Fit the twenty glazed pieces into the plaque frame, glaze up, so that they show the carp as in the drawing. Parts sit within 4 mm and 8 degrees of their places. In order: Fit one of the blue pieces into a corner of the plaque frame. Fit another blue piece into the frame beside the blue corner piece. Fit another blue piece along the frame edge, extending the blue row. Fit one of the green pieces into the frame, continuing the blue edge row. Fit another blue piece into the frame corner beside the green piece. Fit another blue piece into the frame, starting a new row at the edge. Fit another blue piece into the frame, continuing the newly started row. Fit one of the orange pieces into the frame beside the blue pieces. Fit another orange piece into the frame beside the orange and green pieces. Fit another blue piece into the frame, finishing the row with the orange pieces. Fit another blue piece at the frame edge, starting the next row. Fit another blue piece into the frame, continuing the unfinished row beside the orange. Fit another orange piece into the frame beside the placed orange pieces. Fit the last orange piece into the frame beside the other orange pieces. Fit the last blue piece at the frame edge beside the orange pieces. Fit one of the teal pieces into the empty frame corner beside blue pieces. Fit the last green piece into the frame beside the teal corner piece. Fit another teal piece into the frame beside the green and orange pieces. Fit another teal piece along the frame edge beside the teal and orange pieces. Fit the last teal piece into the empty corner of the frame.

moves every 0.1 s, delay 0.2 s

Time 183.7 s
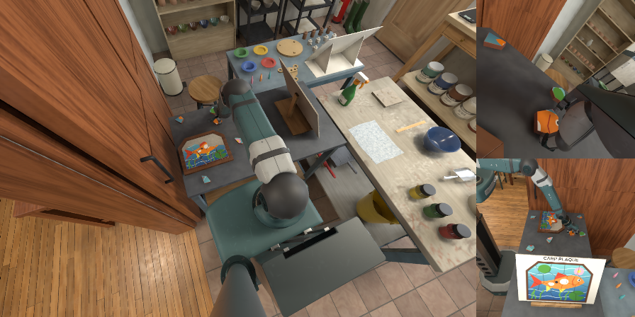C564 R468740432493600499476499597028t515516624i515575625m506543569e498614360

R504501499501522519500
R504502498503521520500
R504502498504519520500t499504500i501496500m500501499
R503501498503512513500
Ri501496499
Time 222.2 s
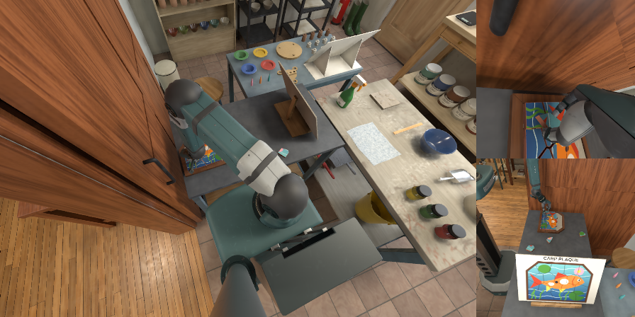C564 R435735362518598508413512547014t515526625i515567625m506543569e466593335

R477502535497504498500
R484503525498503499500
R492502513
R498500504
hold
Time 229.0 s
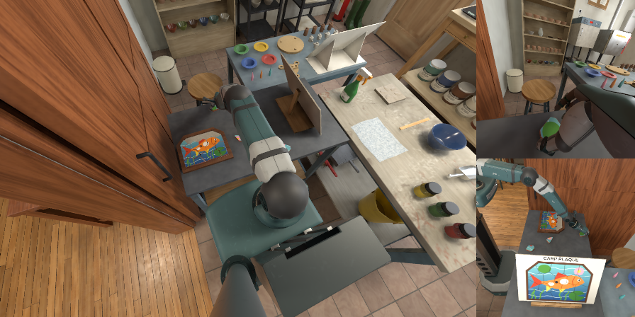C564 R458728453451586513526500597042t515508625i515586625m506543574e499621360

R500504500t500504500i500496500
R500509500
R500511501i500496500
R500510501500501501500t500503500i500495500
R500506500
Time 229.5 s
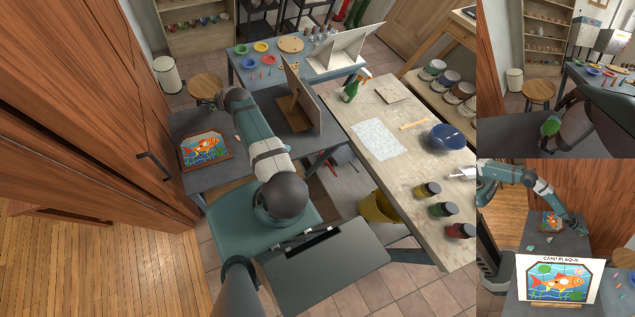C564 R458731453451586513526500597038t515511625i515583625m506543574e499623360

Rt500503500i500495500
Rt501503500i501495500
Rt501503500i501494500
Rt500504500i500494500
R500500500500498498500t500502500i500498500
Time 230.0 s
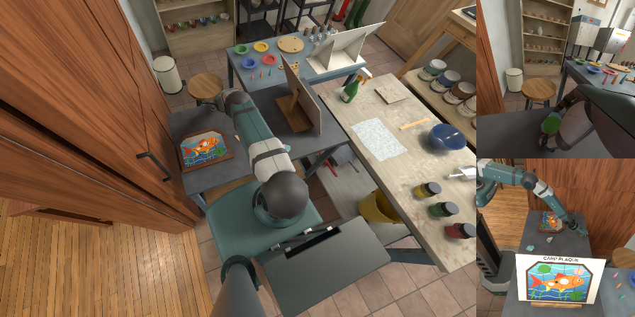C564 R458733453450586514527500596031t515514625i515576626m506543574e499626359

R498499501498491490500t500504499i500497499m500500498
R496498502497482482500t500506499i500495499m500500497
R496498502498477478500m500500497
R496498502499476478500m500500497
R496499500501475480500
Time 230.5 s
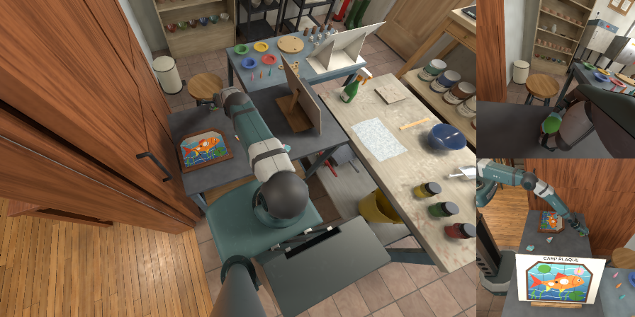C564 R458733453466594504509499600029t515515624i515575625m506543572e499627359

R495499500503474481500
R496500499505474482500
R496500498507474483500
R497501497508474483500
R497500497509476485500
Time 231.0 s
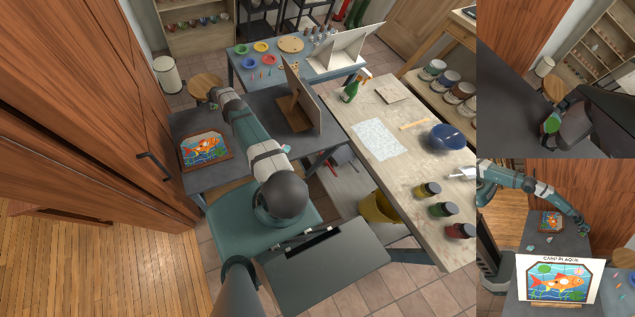C564 R457733453503600502461499592029t515515624i514575625m506543569e497633357

R498500498506485491500
hold
Rt499504500i501495500m500500499
R500500500500500500500
hold
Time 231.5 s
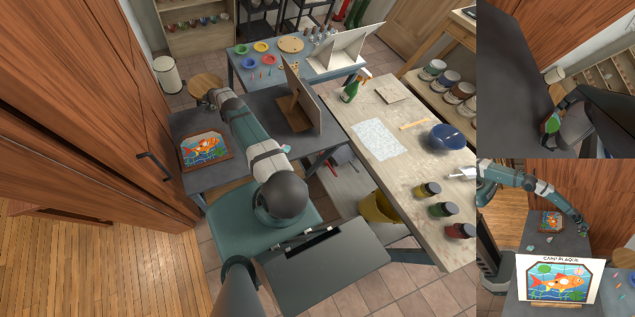C564 R457733453518597515437500578029t515515624i514575625m506543569e496632357

R500500500t500503500i501496500
Rt500501500i500499500
R500498500t501499500i500501500
R500493500t500497500i499504500
R501488501499502501500t500495500i500505500
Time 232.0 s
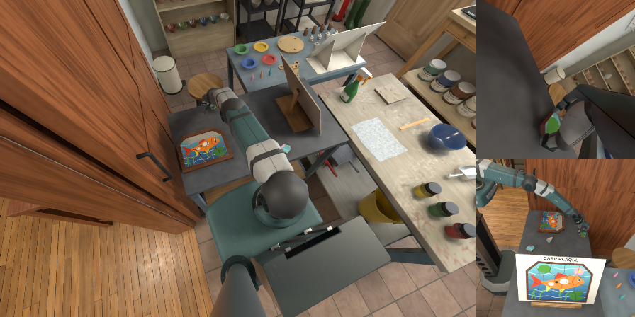C564 R457733453518597515437500577030t514514625i515575626m506543569e495632357

R504488502496510506500t500494500i500509500m500500503
R507491503492520512500t500497500m500500504
R509497504491526516500i500504500m500500504
R509500504493526516500m500500503
R506502502496516510500
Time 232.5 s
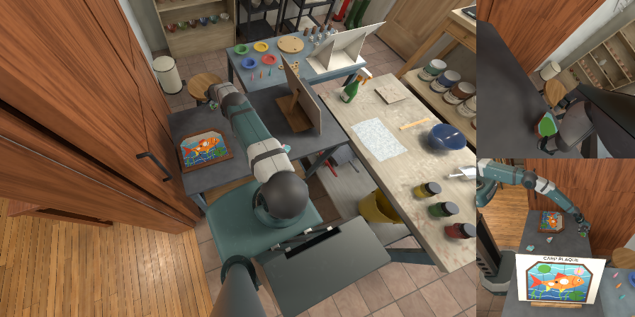C564 R458728453508600504454500589040t515509625i515584626m506543572e496627358

R502500501499506504500
Rt500501500
hold
R501501500t500504500i500498500
R501504500
R500508500t500504500
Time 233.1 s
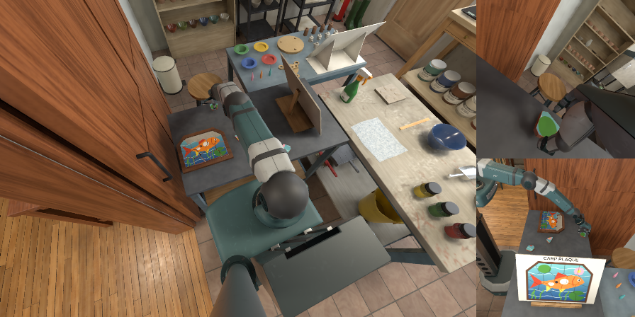C564 R460729454495600499473500596039t515509625i515584626m506543574e498627359

R500510500t500503500i500497500
R500510500t500503500
R500506500t500503500i500496500
R500502500t500504500i500495500
Ri500494500
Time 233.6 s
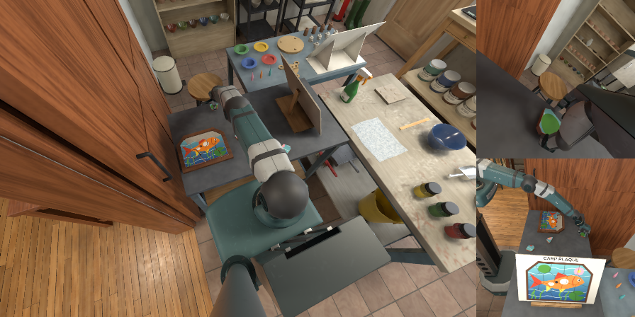C564 R460732454495600499473500596033t515514625i515581626m506543574e499632358

Rt500504500i500493500
Rt500504500i500492500
Rt501502499i501495499
R500500500499501501500t501504499i501495498m500500498
R501500500499503502500i501496499m500500497
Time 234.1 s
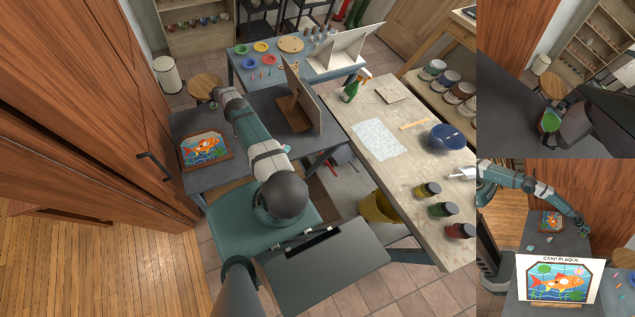C564 R460733454495600499473500596027t515517625i515575626m506543574e499633358

R501500500m500500497
Rm500500497
hold
hold
R500492500
